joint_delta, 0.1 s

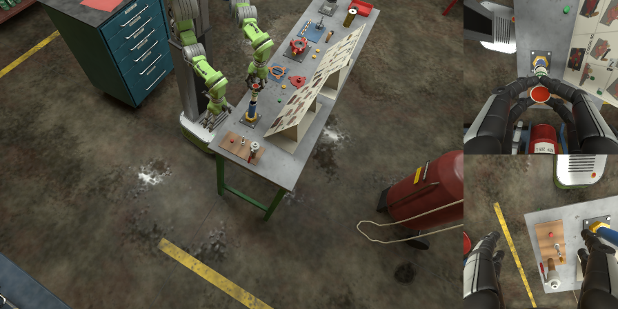R joints 27 -23 91 47 114 155 -3, 434 -380 214, 0 0 -100, 0 100 0, 126, tips 18 -74 147, 18 74 147, -18 74 147, -18 -74 147. L joints -40 22 75 15 59 -146 -70, 481 -140 280, 0 1 -100, 98 19 0, 0, tips 20 5 144, 18 -10 145, -18 -13 146, -18 12 146. Torso joints 767. Base. Camera 942 -933 1261, -28 38 -88, 77 64 3

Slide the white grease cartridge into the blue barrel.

R500499500500500500500500 L499493493511494511493500t499492496i500516492m500517492r500482491 B500500500
